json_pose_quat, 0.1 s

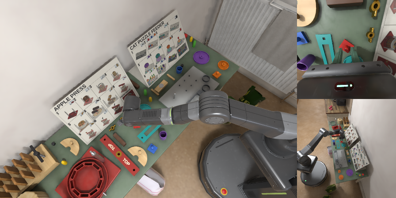R 474 607 50, 0 0 -100, 91 41 0, 26. Base. Camera 90 665 1068, 43 -16 -89, -40 -91 -3
{"arm": {"position": [0.474, 0.607, 0.050], "rotation": [0.001, -0.543, -0.839, -0.001], "gripper": 0.026}, "base": [0.000, 0.000, 0.000]}

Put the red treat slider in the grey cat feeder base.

{"arm": {"position": [0.474, 0.606, 0.037], "rotation": [0.001, -0.543, -0.839, 0.000]}}
